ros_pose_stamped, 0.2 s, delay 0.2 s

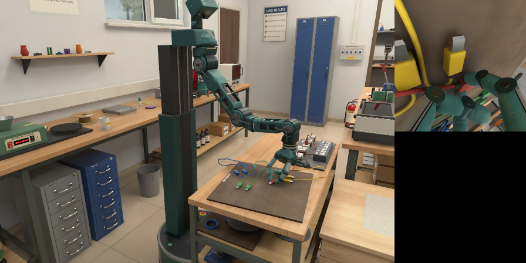R 545 -192 18, -18 -61 -77, -22 -74 64, 23, tips 0 28 111, 13 8 152, -15 8 152. Base. Camera 861 -1283 593, -52 80 -30, 84 54 -2
pose: {position: {x: 0.5447, y: -0.1923, z: 0.0176}, orientation: {x: 0.931, y: -0.137, z: -0.047, w: 0.336}}
gripper: {position: 0.0233}
thumb: {thumb_x: 0.0000, thumb_y: 0.0276, thumb_z: 0.1115}
index: {index_x: 0.0132, index_y: 0.0076, index_z: 0.1517}
middle: {middle_x: -0.0147, middle_y: 0.0085, middle_z: 0.1522}
base: {forward: 0.0000, left: 0.0000, turn_left: 0.000}

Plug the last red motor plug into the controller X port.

pose: {position: {x: 0.5448, y: -0.1923, z: 0.0235}, orientation: {x: 0.931, y: -0.137, z: -0.047, w: 0.336}}
gripper: {position: 0.0083}
thumb: {thumb_x: 0.0000, thumb_y: 0.0274, thumb_z: 0.1108}
index: {index_x: -0.0027, index_y: -0.0018, index_z: 0.1423}
middle: {middle_x: 0.0016, middle_y: -0.0011, middle_z: 0.1428}
